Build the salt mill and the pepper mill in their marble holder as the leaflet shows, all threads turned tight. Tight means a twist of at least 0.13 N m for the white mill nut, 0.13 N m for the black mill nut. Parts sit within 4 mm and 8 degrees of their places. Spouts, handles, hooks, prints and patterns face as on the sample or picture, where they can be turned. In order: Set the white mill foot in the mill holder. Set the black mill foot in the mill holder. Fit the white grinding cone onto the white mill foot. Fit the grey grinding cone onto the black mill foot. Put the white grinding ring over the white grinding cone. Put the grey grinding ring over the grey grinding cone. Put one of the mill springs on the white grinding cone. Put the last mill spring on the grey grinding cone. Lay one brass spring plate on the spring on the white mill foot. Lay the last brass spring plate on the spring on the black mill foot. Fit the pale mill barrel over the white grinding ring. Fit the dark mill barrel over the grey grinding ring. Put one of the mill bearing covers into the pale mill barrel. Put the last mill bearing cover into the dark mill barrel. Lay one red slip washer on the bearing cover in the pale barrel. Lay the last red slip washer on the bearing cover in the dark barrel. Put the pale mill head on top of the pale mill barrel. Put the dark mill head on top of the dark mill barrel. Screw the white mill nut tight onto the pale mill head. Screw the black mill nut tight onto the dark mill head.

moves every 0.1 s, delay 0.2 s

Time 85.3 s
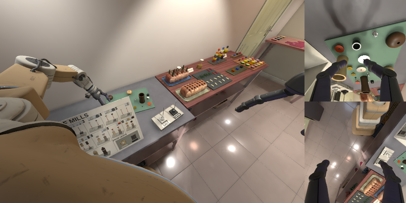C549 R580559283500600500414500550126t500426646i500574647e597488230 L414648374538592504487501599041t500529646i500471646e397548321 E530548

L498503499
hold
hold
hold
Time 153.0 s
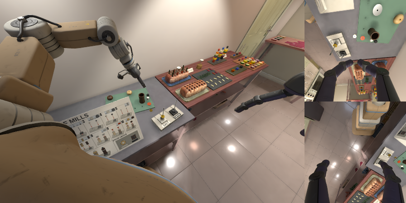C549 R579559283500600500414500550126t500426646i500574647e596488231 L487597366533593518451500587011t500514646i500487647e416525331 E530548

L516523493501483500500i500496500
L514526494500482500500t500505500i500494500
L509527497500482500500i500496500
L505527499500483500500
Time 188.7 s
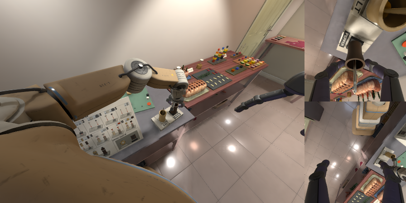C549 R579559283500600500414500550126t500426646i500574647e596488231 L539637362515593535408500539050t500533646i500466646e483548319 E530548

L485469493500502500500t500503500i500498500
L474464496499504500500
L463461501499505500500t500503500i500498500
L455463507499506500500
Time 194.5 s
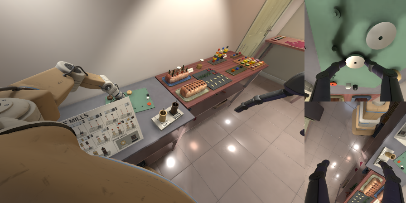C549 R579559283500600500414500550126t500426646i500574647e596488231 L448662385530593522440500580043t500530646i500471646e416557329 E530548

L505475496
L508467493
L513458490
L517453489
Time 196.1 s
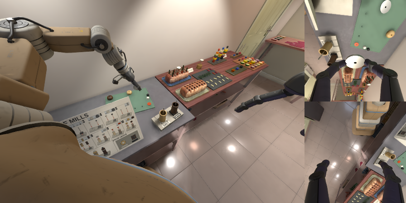C549 R579559283500600500414500550126t500426646i500574647e597488231 L476600368530593523440499580043t500530646i500471646e408524328 E530548

L543521474
L542521474e541506510
L542521473e544508508
L540521474e545509505
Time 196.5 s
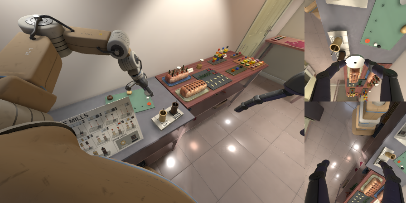C549 R579559283500600500414500550126t500426646i500574647e596488231 L496606356530593523440500580043t500530646i500471646e427524333 E530548

L534518478
L526515482
L517510488
L508507493
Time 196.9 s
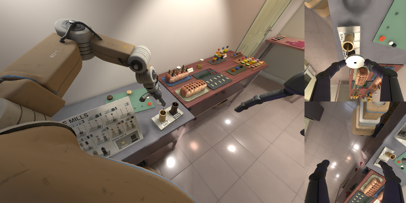C549 R579558283500600500414500550126t500426646i500574647e596488231 L512615347529593523440500580043t500530646i500471646e444528335 E530548

L503502497
hold
hold
hold
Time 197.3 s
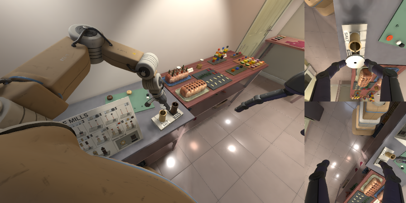C549 R579558283500600500414500550126t500426646i500574647e596488231 L516618344530593523440500580043t500530646i500471646e447530335 E530548

hold
L499499499
hold
L499499499
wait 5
L500499499
L500500499
L500502499
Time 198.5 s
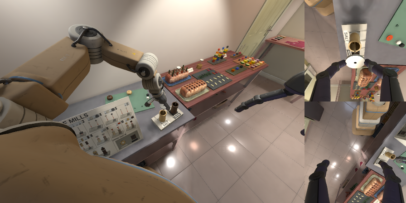C549 R579558283500600500414500550126t500426646i500574647e596488231 L516618345530593523440500580043t500530646i500471646e446530335 E530548

L500503499
L500503498
L500503498
L500503499
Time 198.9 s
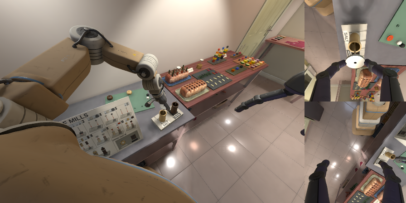C549 R579558283500600500414500550126t500426646i500574647e596488231 L516620345530593523440500580043t500530646i500471646e447531335 E530548

L500503499
L499502498
hold
hold
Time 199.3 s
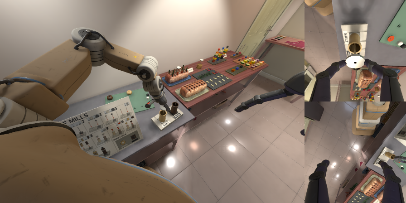C549 R579558283500600500414500550126t500426646i500574647e596488231 L516621345530593523440500580043t500530646i500471646e447532335 E530548

L500498499
hold
L500500499
L500504499
L499509498
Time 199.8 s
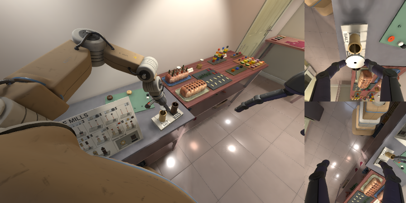C549 R579558283500600500414500550126t500426646i500574647e596488231 L516622345530593523440500580043t500530646i500471646e447532335 E530548

L499515498500500499500
L500519499
L500520499500500500500
L500516498
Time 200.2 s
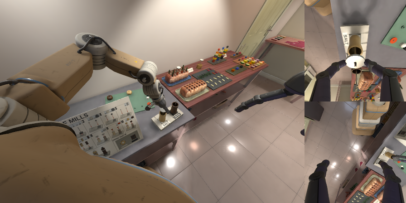C549 R579558283500600500414500550126t500426646i500574647e596488231 L516627345531593522440500580043t500530646i500471646e447535335 E530548

L499511499
L499506499
L499503498
L500501498
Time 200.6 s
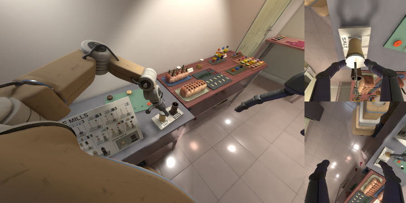C549 R579558283500600500414500550126t500426646i500574647e596488231 L516634345530593522440500580043t500530646i500471646e448541335 E530548

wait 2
Lt500491498i500513497
L500498499t500497499i500504499
Lt500501500i500499500
L500497499t500503500i500497500
L499491499t500505500i500495500
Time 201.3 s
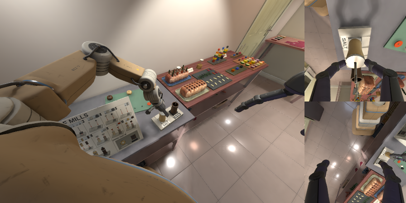C549 R579558283500600500414500550126t500426646i500574647e596488231 L516635345530593522440500580044t500531646i500470646e448541335 E530548

L497485499t500506500i500494500
L493476502t500504500i500496500e493483502
L488469505500501500500i500497500e487476501
L481461508i500499500e476473500
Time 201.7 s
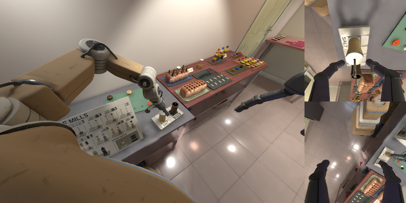C549 R579558283500600500414500550126t500426646i500574647e596488231 L515631345530593522440500580055t500536646i500465646e447540335 E530548

L475455510500502500500t500501500i500499500
L472453512i500499500
L471454515500502501500t500502500i500498500
L468460517
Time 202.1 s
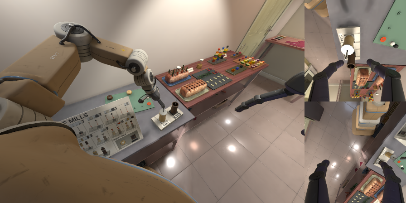C549 R579558283500600500414500550126t500426646i500574647e596487231 L506613349532592522442500581058t500538646i500463646e437528335 E530548

L464464520500502501500
L458473523
L454482525500502500500e464497488
L452487523500502500500
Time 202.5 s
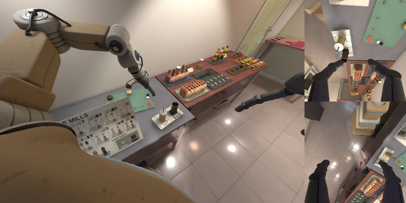C549 R579558283500600500414500550126t500426646i500574647e596487231 L492597358532592521444500583061t500539646i500462646e421520332 E530548

L451489520500502501500
L450498516500502501500
L454508514500502501500
L458522513500502501500
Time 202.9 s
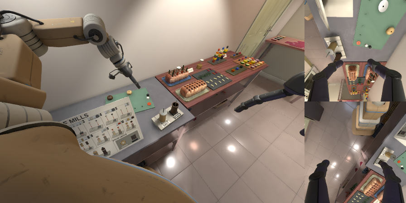C549 R579559283500600500414500550126t500426646i500574647e597488231 L471593368532592520447501585061t500539646i500462646e405521325 E530548

L463535512500502500500
L469541510501502500500
L471544510
L473545509501501501500e501513502
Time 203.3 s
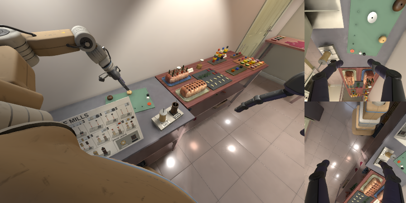C549 R579559283500600500414500550126t500426646i500574647e597488231 L452608375533593518450501587061t500539646i500462646e395530321 E530548

L475545509501502500500e504514505
L476545509501502500500e508519506
L476546508
L478547508501501500500
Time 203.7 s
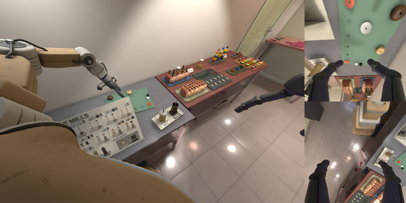C549 R579559283500600500414500550126t500426646i500574647e597488231 L441628379533593517453501588061t500539646i500462646e396537322 E530548

L480545508501502500500
L483539506
L486532505
L492521503501500500500
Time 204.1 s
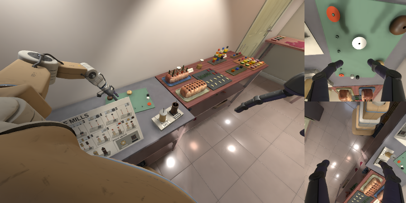C549 R579559283500600500414500550126t500426646i500574647e597488231 L431648383534593516455501589061t500539646i500462646e403548325 E530548

L496511500
L499504499
L500500499500500500500
L501498498
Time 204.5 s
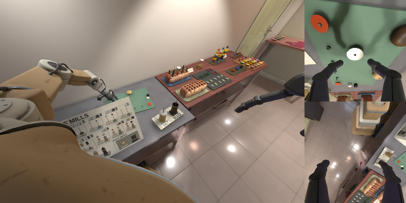C549 R579559283500600500414500550126t500426646i500574647e597488231 L428655384534593517455500589061t500539646i500462646e406553326 E530548

hold
hold
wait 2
L501497498
hold
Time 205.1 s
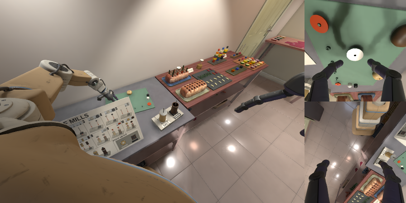C549 R579559283500600500414500550126t500426646i500574647e597488231 L428655385534593517455501589061t500539646i500462646e406554326 E530548

hold
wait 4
L501501498
L501504498
L501509498
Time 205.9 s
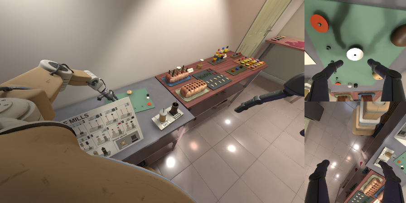C549 R579559283500600500414500550126t500426646i500574647e597488231 L428655385534593517455500589061t500539646i500462646e406554326 E530548

L500511498501500501500
L500509498
L500505498t500495500i500505500
L500502498
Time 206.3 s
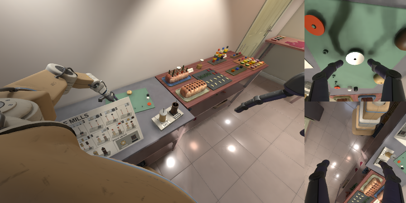C549 R579559283500600500414500550126t500426646i500574647e597488231 L428660385533593517455500589061t500539646i500462646e409558326 E530548

L501501498t500495500i500505500
Lt500495500i500505500
L500499498t500495500i500505500
Lt500495500i500505500
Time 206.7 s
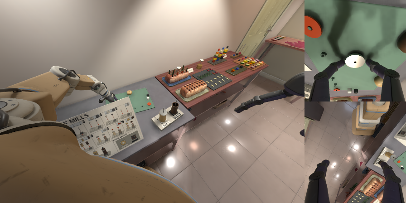C549 R579559283500600500414500550126t500426646i500574647e597488231 L428662385533593517455500589051t500534646i500466646e410560326 E530548

Lt500500501i500501500
Lt500497499i500506499
L500499498t500492498i500513497
Lt500488497i500517496
hold
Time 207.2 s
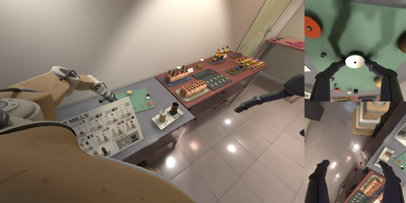C549 R579559283500600500414500550126t500426646i500574647e597488231 L428662385533593517455500589044t500530646i500470646e410560326 E530548

L501497498t500488497i500517496
L501491498
L502484498
L511479496500501499500
